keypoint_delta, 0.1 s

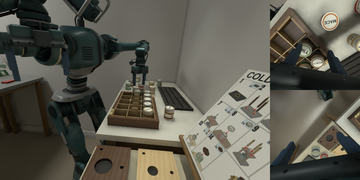R -259 84 362, -1 100 0, 65 0 76, 110. L 41 232 842, 1 100 -1, 85 0 53, 66. Base. Camera 347, 2 32 95, 100 -5 0

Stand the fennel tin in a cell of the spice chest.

R500500500 L511498552499500501501500499
